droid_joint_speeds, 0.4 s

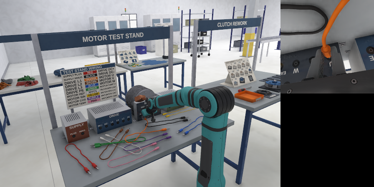R joints 4 -5 120 8 24 -11, 722 -37 56, 66 1 -75, 0 100 1, 16. Base. Camera -437 643 735, 82 -46 -33, -51 -86 -5

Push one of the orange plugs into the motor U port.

[0.00, 0.02, -0.01, 0.00, -0.01, 0.00, 1.00, 0.000, 0.000, 0.000]
